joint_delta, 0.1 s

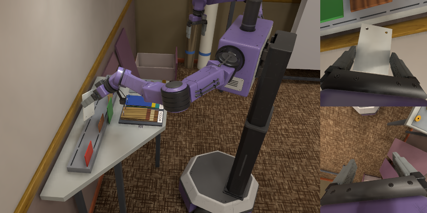R joints 156 73 34 129 75 105 -128, 383 -291 257, 0 0 -100, 62 79 0, 94. L joints 104 78 62 106 -124 -59 67, 602 460 174, 70 29 -66, -12 95 28, 88. Torso joints 776. Base. Camera -114 1199 935, 34 -70 -63, -89 -45 2

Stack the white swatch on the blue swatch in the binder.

L561494485586582381193492 B500500500
